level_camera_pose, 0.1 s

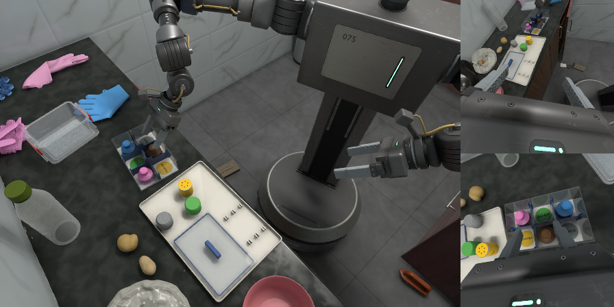R -251 741 592, -51 76 -40, -60 3 80, 62. L 266 565 382, -77 59 24, 53 38 76, 110. Camera 848, 0 81 58, 100 0 0
R437685398449576460440503580062 L566641345423559524553538576110

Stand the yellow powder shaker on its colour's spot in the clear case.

R442685392451581469453505588062
